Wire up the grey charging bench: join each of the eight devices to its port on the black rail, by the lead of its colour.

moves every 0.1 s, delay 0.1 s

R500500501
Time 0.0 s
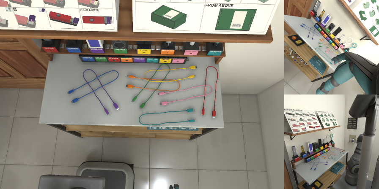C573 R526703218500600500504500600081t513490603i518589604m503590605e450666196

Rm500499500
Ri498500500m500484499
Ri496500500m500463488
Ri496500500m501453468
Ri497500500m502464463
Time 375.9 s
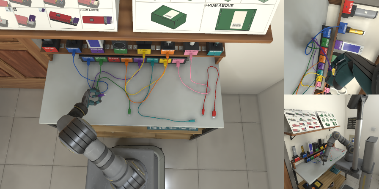C573 R450756330576554535472479594002t514529590i517548592m506537553e455663269

R497492518502475500500
R497492519501475500500
R497492520500475500500
R497493521498475500500
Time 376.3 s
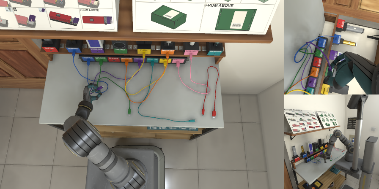C573 R448753338561553559443478579002t514529590i517548592m506537553e460659267

R497493522497476500500
R497493523496476500500
R497494525495475500500
R498496526493475499500
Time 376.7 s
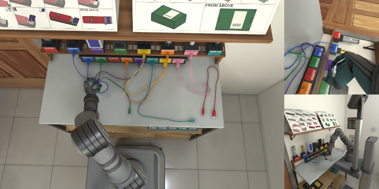C573 R446750347540555573421481558002t514529590i517548592m506537553e467657268

R498498527492476498500t504514492i502485490m500501499
R498499528492477497500
R498501530491477496500
R498503531490477495500
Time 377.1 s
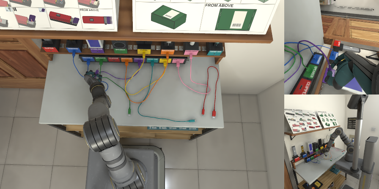C573 R444750357519562576406488533002t516528590i516548592m506538553e475657273

R499505531491478494500
R500506530492481493500
R500506527494486495500
R500504523496491497500
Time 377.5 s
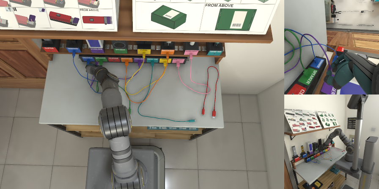C573 R443752369505570572400498508003t517528590i515548592m506538552e483664282

R500503514
R500501506500498499500
hold
hold
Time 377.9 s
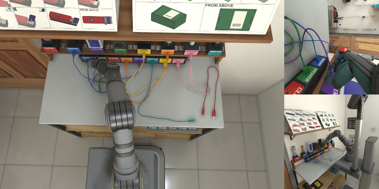C573 R443753374502571570400501503003t517528590i515548592m506538552e484666285

hold
hold
R500499503498496499500
R500499507496493498500
R500499509496493497500
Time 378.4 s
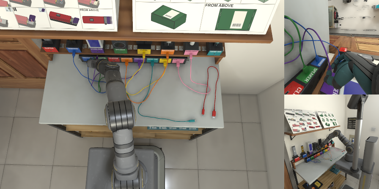C573 R442753374501572570400502500003t517528590i515548592m506538552e484667286

R501499508496494497500
R501499506
R501499506499498499500
R501499504
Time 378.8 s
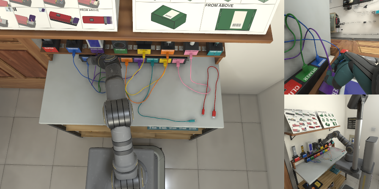C573 R442753377499575566400505493003t517528590i515548592m506538552e482670288

hold
hold
hold
hold
Rt500515492i503486490
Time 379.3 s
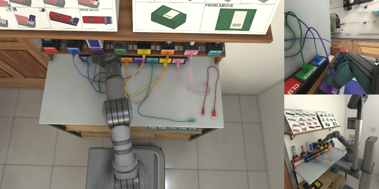C573 R442753378499575566400505492003t517528590i515548592m506538552e481670288

hold
hold
hold
hold
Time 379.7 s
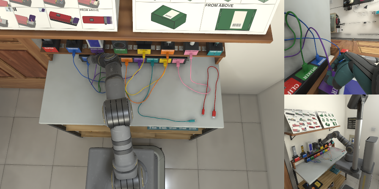C573 R442753378499575566400505492003t516528591i516548592m506538552e481670288

hold
hold
hold
R501500501499503501500
R502500501498505502500
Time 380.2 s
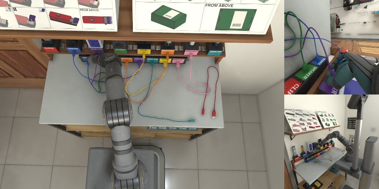C573 R442753378499575566400505492003t516528591i516548592m506538552e481670288

R501500500498504502500
R501500500499502501500
hold
hold
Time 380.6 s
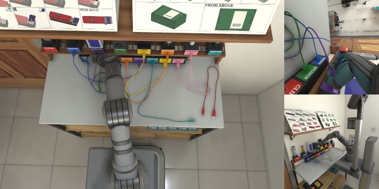C573 R443753378500576565400503497003t516528591i516548592m506538552e481670288

hold
hold
hold
R501499500
R501498501500501501500
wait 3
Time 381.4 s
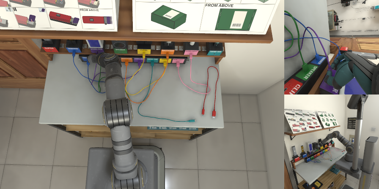C573 R443753379500576565400502498003t516528591i516548592m506538552e481670288

R500500501
R500500502
R501500503
R501499503
R501499503
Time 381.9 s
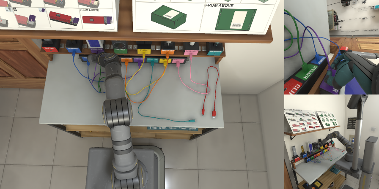C573 R443753379500576565400502498003t516528591i516548592m506538552e481671288

hold
R501500502
hold
hold
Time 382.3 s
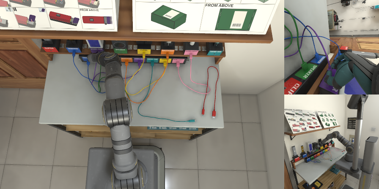C573 R443753380500576565400502498003t516528591i516548592m506538552e481671289

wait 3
R501499500t502521487i504481485
Rt502523485i505479483
Rt502524483i505478482
R501500501499500499500
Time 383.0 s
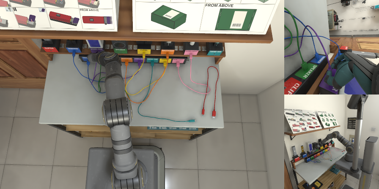C573 R443753380500576565400502498003t516528591i515548592m506538552e481671289

R502500502499496493500
R502500504500492488500
R502500504500493489500
R501500504500498497500
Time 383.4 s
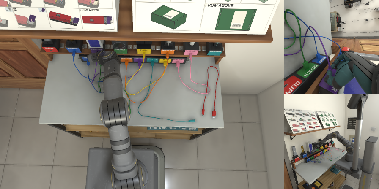C573 R443753380504576565401512491002t516528591i515548592m506538552e477672289

R500500504500508512500
R499500504501516524500
R500500504501514520500
R501500504500506508500
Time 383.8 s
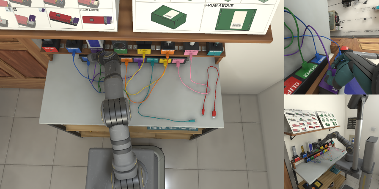C573 R442753380498576565400495503002t516528591i515548592m506538552e484672289

R502500503500493490500
R503500503499485477500
R503500504499487479500
R502500504500495491500
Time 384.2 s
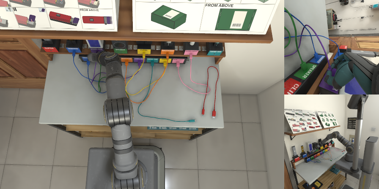C573 R443753381503577564401509493002t516528591i515548592m506538552e478672289

R501500504501507511500
R500500504501515523500
R500500504500514520500
R501500503500506508500
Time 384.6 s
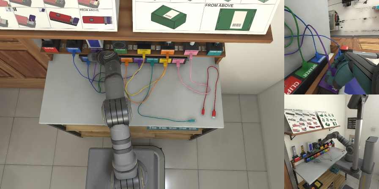C573 R442753381498576565400496502002t516528591i515548592m506538552e484672290

R502500503500493490500
R503500503500484478500
R503500504499487479500
R502500504499495491500
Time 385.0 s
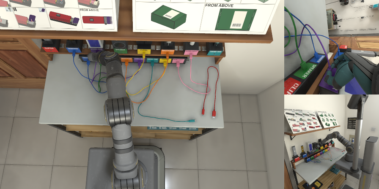C573 R443753381502576565401509493002t516528591i515548592m506538552e479672289

R500500504500507510500
R500500504501516523500
R500500503501514521500
R501499503500507510500
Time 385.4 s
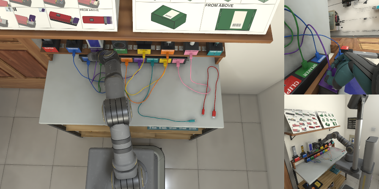C573 R443753381498576564400496503002t516528591i516548592m506538552e485672290

R501500504500497496500
R501500504500493489500
R501500504500493490500
hold
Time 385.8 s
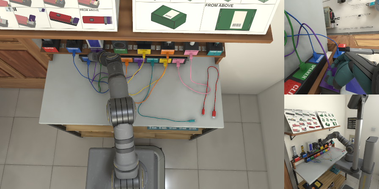C573 R443753381499576565400500500002t516528591i516548592m506538552e482672290

hold
hold
R502500504500495491500
R503500505500491485500
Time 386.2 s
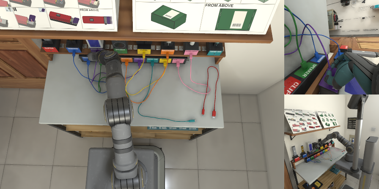C573 R443753381500577564400503497002t516528591i515548592m506538552e481673290

R503500505500492487500
R503500505500498496500
R501500505500509514500
R500500505501518528500
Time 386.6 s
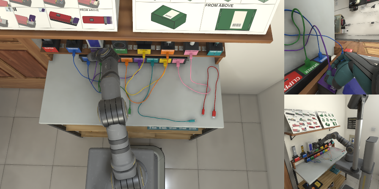C573 R443753381504576564401514490002t517528591i515548592m506538552e479673290

R501500505501517524500
R501500505500508511500
R502500505500497495500
R502500505500491487500
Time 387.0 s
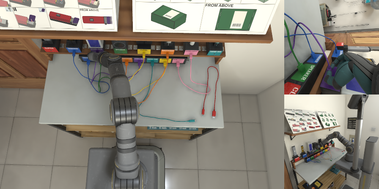C573 R442753382496576565401490506002t516528591i516548592m506538552e485673290

R502500505500493488500
hold
R502500505500499498500
R502500505500500499500
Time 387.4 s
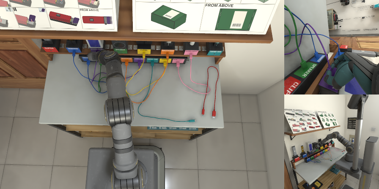C573 R443753382500576565400502498002t517528591i516548592m506538552e482673290

hold
hold
R502499502
R501499499
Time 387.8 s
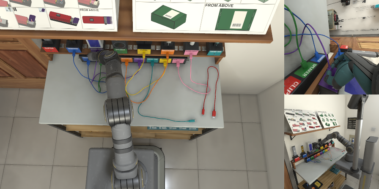C573 R443753382501576564400503498002t517528591i516548592m506538552e482673290

hold
hold
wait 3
R501499499
hold
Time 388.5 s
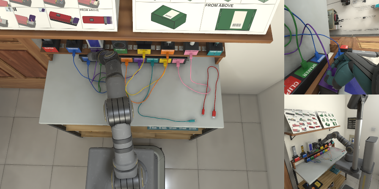C573 R443753382501576564400503498002t517528591i515548592m506538552e482672290

Rt500524483
hold
hold
Rt500513492i503487492
Rt501500500i500499500
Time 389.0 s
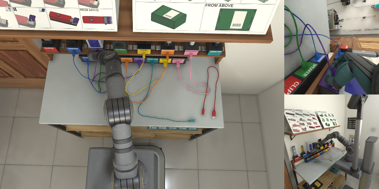C573 R443753381501576564400503498002t516528591i515548592m506538552e482672290

Rt501499500i500501500
Rt501498500i500502500
R501499500t500498500i500502500
Rt500497499i500503499
Rt499492500i499508499m500499504
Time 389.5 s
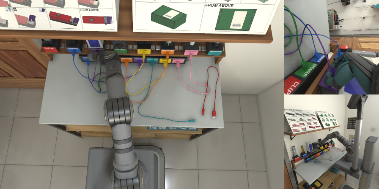C573 R443753381501576565400503498006t516526591i515551592m506538552e482672289

Rt498492500i498510499m500499505
Ri499507500m500500505
Rt499498499m500500505
Rt499500499i500501500m500500504
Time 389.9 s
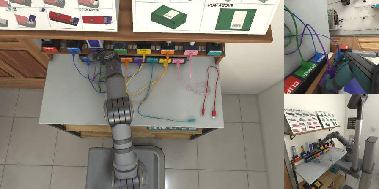C573 R443753381501576565400503498018t515518591i514560592m506538558e482672289

Rm500499504
R501494494500500501500
R501485483501502502500
R507478473504505505500
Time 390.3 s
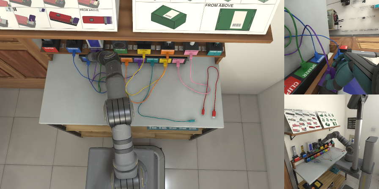C573 R443750379501576565400502499017t514519590i514560592m506537562e483669287

R515478467508510508500e530470471
R524483466510515509500
R531490469509520507500
R535496474508524505500
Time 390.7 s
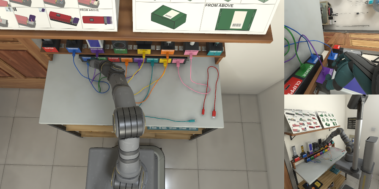C573 R451743367505569572402490516017t514519590i514560592m506537562e491658276

R535499480505527502500
R534501484501528500500
R530501486498529498500
R527501488496529498500
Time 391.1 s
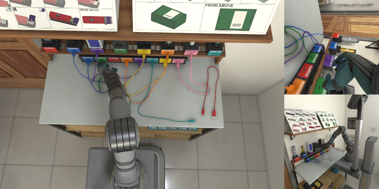C573 R464744360530566568414488549017t514519590i514560592m506537562e485653268

R525501489494528498500
R525501489493527499500
R525501489492527500500
R525501489492527500500
